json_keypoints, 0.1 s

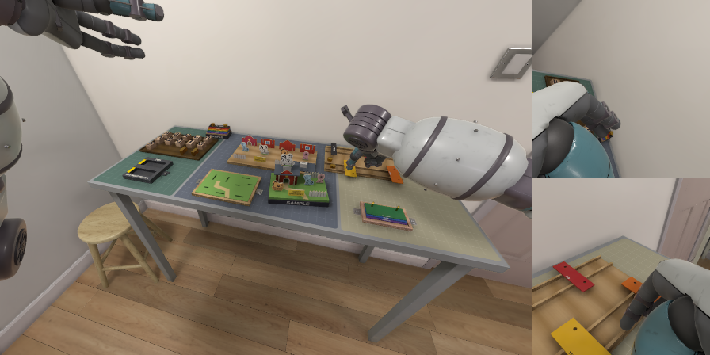R 861 -237 65, 38 14 -91, 33 -95 -1, 31, tips 21 23 153, 21 94 155, 9 54 92. L 657 299 446, 76 -62 -21, -54 -78 33, 119, tips 21 14 152, 30 -130 154, 6 -130 154. Base. Camera 250 12 454, 78 11 -62, 14 -99 0
{"right": {"points": [814.7, -253.3, 174.3, 852.2, -212.5, 64.8, 868.8, -260.7, 64.5], "thumb": [21.2, 22.5, 153.1], "index": [21.5, 94.0, 155.0], "middle": [8.8, 53.8, 92.3]}, "left": {"points": [566.1, 373.0, 471.2, 619.9, 245.2, 469.2, 694.6, 353.0, 423.2], "thumb": [21.4, 13.5, 151.9], "index": [29.9, -129.6, 153.6], "middle": [5.8, -130.1, 154.5]}, "base": [0.0, 0.0, 0.000]}

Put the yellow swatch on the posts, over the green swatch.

{"right": {"points": [839.7, -236.0, 170.3, 883.5, -203.1, 60.6, 891.9, -253.1, 60.7], "thumb": [21.4, 23.0, 153.1], "index": [21.0, 94.4, 155.0], "middle": [8.8, 53.9, 92.5]}, "left": {"points": [566.0, 373.6, 471.1, 619.6, 245.7, 469.2, 694.6, 353.3, 423.2]}, "base": [0.0, -0.2, 0.000]}
